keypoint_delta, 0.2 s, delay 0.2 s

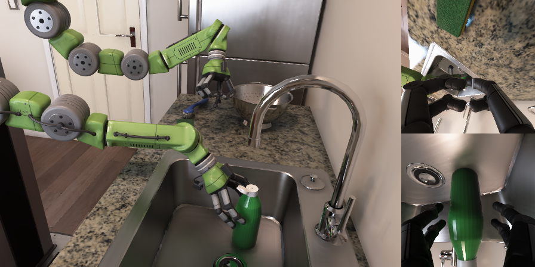R 141 558 637, 66 69 -30, 43 -3 90, 91, tips 18 -54 147, 18 54 146, -18 54 146, -18 -54 147. L 65 368 937, 0 83 -56, 85 29 43, 0, tips 0 0 147, 18 -11 108, -18 -11 108, -18 11 108. Camera 671, 2 46 89, 100 -4 0

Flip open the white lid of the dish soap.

R467447516497500492504499506t500496500i500504500m500504500r500496500 L499500500t500501500i500500500m500500500r500500500
